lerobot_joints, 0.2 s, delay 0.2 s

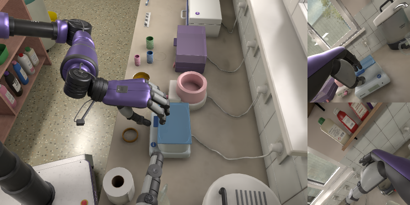R joints 20 58 25 131 -121 74 -65, 706 -541 493, 70 69 -17, 65 -72 -23, 168, tips 26 -18 216, 37 182 218, 7 183 219, -22 184 213, -49 181 180. L joints 68 12 -77 115 6 -88 71, 732 -130 137, 45 -13 -88, -84 26 -47, 41, tips 26 -49 218, 37 -115 219, 7 -119 220, -22 -116 213, -48 -119 191. Torso joints 492. Camera 578 -678 1002, 16 58 -79, 96 -27 0
{"right_j1.pos": 19.7, "right_j2.pos": 58.4, "right_j3.pos": 25.2, "right_j4.pos": 131.1, "right_j5.pos": -120.5, "right_j6.pos": 73.9, "right_j7.pos": -65.2, "right_grip.pos": 100, "right_thumb_x.pos": 26.2, "right_thumb_y.pos": -18.5, "right_thumb_z.pos": 216.2, "right_index_x.pos": 36.9, "right_index_y.pos": 182.3, "right_index_z.pos": 218.3, "right_middle_x.pos": 6.9, "right_middle_y.pos": 183.1, "right_middle_z.pos": 219.3, "right_ring_x.pos": -21.9, "right_ring_y.pos": 183.8, "right_ring_z.pos": 212.8, "right_little_x.pos": -49.1, "right_little_y.pos": 180.7, "right_little_z.pos": 180.0, "left_j1.pos": 67.6, "left_j2.pos": 11.8, "left_j3.pos": -77.2, "left_j4.pos": 114.7, "left_j5.pos": 6.4, "left_j6.pos": -88.3, "left_j7.pos": 71.0, "left_grip.pos": 25, "left_thumb_x.pos": 26.1, "left_thumb_y.pos": -49.2, "left_thumb_z.pos": 217.7, "left_index_x.pos": 36.7, "left_index_y.pos": -114.9, "left_index_z.pos": 219.5, "left_middle_x.pos": 6.6, "left_middle_y.pos": -118.6, "left_middle_z.pos": 219.8, "left_ring_x.pos": -21.6, "left_ring_y.pos": -115.7, "left_ring_z.pos": 212.6, "left_little_x.pos": -48.0, "left_little_y.pos": -118.9, "left_little_z.pos": 191.0, "t1.pos": 492.4}

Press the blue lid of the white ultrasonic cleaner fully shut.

{"right_j1.pos": 19.8, "right_j2.pos": 58.5, "right_j3.pos": 25.3, "right_j4.pos": 131.1, "right_j5.pos": -120.4, "right_j6.pos": 74.0, "right_j7.pos": -65.2, "right_grip.pos": 100, "right_thumb_x.pos": 26.1, "right_thumb_y.pos": -18.5, "right_thumb_z.pos": 216.2, "right_index_x.pos": 36.9, "right_index_y.pos": 182.3, "right_index_z.pos": 218.3, "right_middle_x.pos": 6.9, "right_middle_y.pos": 183.1, "right_middle_z.pos": 219.3, "right_ring_x.pos": -22.0, "right_ring_y.pos": 183.8, "right_ring_z.pos": 212.8, "right_little_x.pos": -49.1, "right_little_y.pos": 180.7, "right_little_z.pos": 180.0, "left_j1.pos": 68.2, "left_j2.pos": 11.6, "left_j3.pos": -75.9, "left_j4.pos": 115.3, "left_j5.pos": 8.7, "left_j6.pos": -89.9, "left_j7.pos": 70.1, "left_grip.pos": 27, "left_thumb_x.pos": 26.1, "left_thumb_y.pos": -43.6, "left_thumb_z.pos": 217.7, "left_index_x.pos": 36.7, "left_index_y.pos": -119.9, "left_index_z.pos": 219.5, "left_middle_x.pos": 7.1, "left_middle_y.pos": -114.3, "left_middle_z.pos": 218.1, "left_ring_x.pos": -21.6, "left_ring_y.pos": -121.2, "left_ring_z.pos": 212.6, "left_little_x.pos": -48.0, "left_little_y.pos": -124.7, "left_little_z.pos": 191.0, "t1.pos": 492.0}
